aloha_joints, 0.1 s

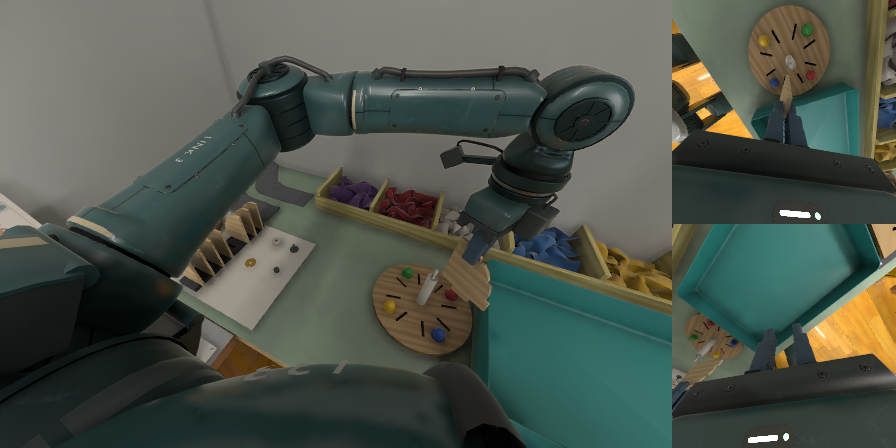R joints 145 74 -125 114 -70 101 -112, 360 -357 1101, -1 0 -100, -51 -86 0, 24. L joints 103 5 -87 89 103 -94 142, 400 -61 1057, 0 0 -100, 84 -55 0, 4. Torso joints 396. Base. Head 26 43. Camera 104 36 1329, 66 32 -68, 44 -90 0
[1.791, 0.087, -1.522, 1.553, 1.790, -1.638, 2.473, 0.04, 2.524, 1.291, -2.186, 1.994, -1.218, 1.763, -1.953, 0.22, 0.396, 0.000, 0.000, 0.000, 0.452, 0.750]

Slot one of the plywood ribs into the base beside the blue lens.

[1.726, 0.058, -1.573, 1.546, 1.726, -1.578, 2.518, 0.00, 2.524, 1.291, -2.186, 1.993, -1.217, 1.763, -1.953, 0.22, 0.396, 0.000, 0.000, 0.000, 0.450, 0.747]
